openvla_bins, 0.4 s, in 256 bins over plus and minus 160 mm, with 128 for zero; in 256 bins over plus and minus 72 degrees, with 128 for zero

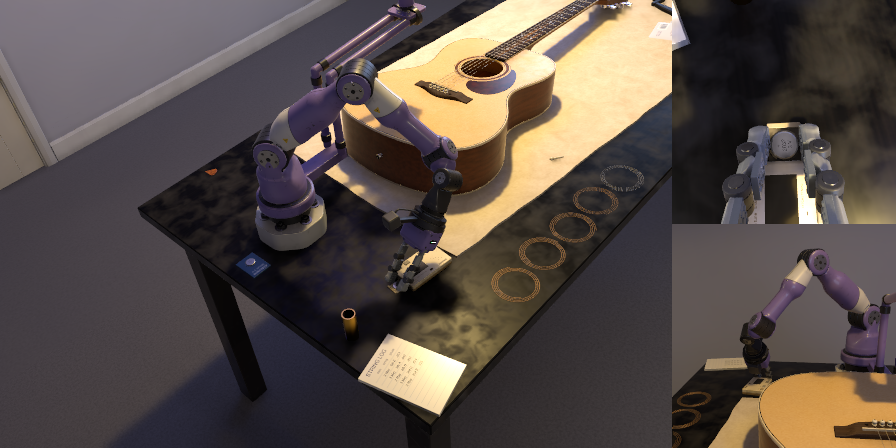R 116 103 1242, -40 87 28, -60 -48 65, 21. Camera 934, -13 -74 -66

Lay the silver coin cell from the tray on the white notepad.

128 128 129 128 128 128 51
